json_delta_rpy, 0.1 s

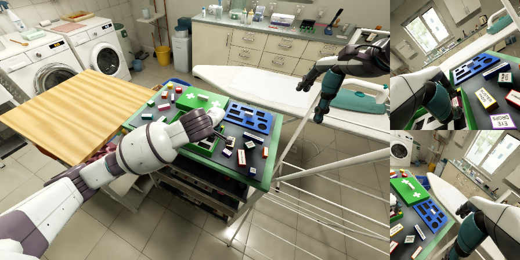R 606 -282 277, 0 0 -100, 100 0 0, 119, tips 21 -14 152, 30 130 154, 6 130 155. L 641 -18 54, 22 -7 -97, -94 25 -23, 12, tips 22 -34 153, 24 -78 155, 9 -55 82. Camera 194 11 575, 64 9 -77, 14 -99 0

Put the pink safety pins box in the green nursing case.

{"right": {"position": {"x": 0.0, "y": -0.1, "z": 0.0}}, "left": {"position": {"x": 0.1, "y": 0.1, "z": -0.6}, "grip": 0.00, "index": {"index_x": -0.4, "index_y": -0.9, "index_z": 0.2}}}
